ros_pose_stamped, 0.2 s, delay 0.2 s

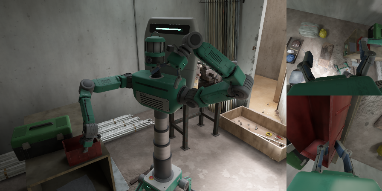R 579 -219 95, 11 -44 -89, 44 83 -35, 4. L 443 346 670, 70 -25 -67, -8 -96 28, 116. Base. Camera 1135 854 1007, -67 -61 -43, -65 76 -6
right_pose: {position: {x: 0.5790, y: -0.2186, z: 0.0954}, orientation: {x: 0.207, y: 0.951, z: -0.206, w: 0.105}}
right_gripper: {position: 0.0040}
left_pose: {position: {x: 0.4427, y: 0.3464, z: 0.6697}, orientation: {x: 0.913, y: 0.017, z: 0.380, w: 0.146}}
left_gripper: {position: 0.1160}
base: {forward: 0.0000, left: 0.0000, turn_left: 0.000}

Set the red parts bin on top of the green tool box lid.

right_pose: {position: {x: 0.5810, y: -0.2167, z: 0.1393}, orientation: {x: 0.206, y: 0.951, z: -0.207, w: 0.105}}
right_gripper: {position: 0.0000}
left_pose: {position: {x: 0.4427, y: 0.3467, z: 0.6696}, orientation: {x: 0.913, y: 0.017, z: 0.380, w: 0.146}}
base: {forward: 0.0001, left: 0.0001, turn_left: 0.000}
